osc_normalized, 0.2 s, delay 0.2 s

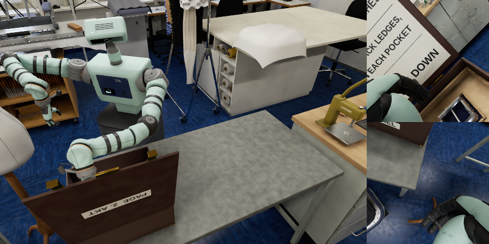R 329 -207 241, -62 -7 -79, 78 9 -62, 34, tips 12 16 104, 18 63 105, 3 63 105. L 689 224 194, 1 0 -100, -74 -68 -1, 58, tips 13 -4 105, 18 -75 105, 3 -75 105. Base. Camera 1057 682 935, -76 -24 -61, -29 96 -2

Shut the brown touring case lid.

[0.000, 0.000, 0.000, 0.000, 0.000, 0.000, 0.15, 0.000, 0.000, 0.000, 0.000, 0.000, 0.000, 0.000, 0.000, 0.000, 0.000, 0.000, 0.000, 0.000, 0.000, 0.000, -0.45, 0.000, 0.000, 0.000, 0.000, 0.000, 0.000, 0.000, 0.000, 0.000, 0.000, 0.000, 0.000]
